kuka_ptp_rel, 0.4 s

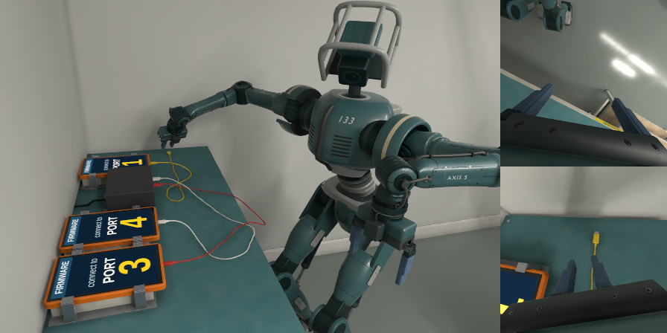R joints 100 88 -112 92 -129 82 100, 373 -674 80, 1 -63 -78, -100 0 0, 29. L joints -19 104 23 116 104 -87 31, 362 391 162, 0 0 -100, 0 100 0, 110. Torso joints 332. Base. Camera 974 749 666, -54 -73 -41, -81 58 4

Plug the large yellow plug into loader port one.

R: PTP_REL {A1 -3.08, A2 -5.27, A3 -1.34, A4 -11.81, A5 5.06, A6 2.89, A7 9.93}
L: PTP_REL {A1 -0.24, A2 -0.20, A3 -0.21, A4 0.16, A5 -0.39, A6 0.35, A7 0.07}
SET_torso({t1 3.2})
